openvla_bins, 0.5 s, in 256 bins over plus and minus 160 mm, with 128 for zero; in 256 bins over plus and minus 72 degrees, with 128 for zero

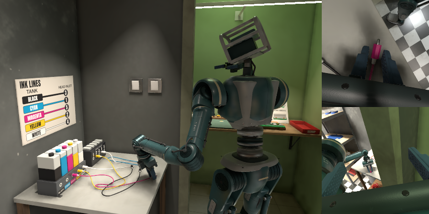R 397 -255 1422, -89 22 -41, -45 -17 88, 110. L -43 354 1134, 28 89 36, 56 16 -82, 24. Base. Camera 570, 1 -98 -18

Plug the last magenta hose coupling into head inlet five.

128 128 128 128 128 128 255 128 128 128 128 128 128 0 128 128 128
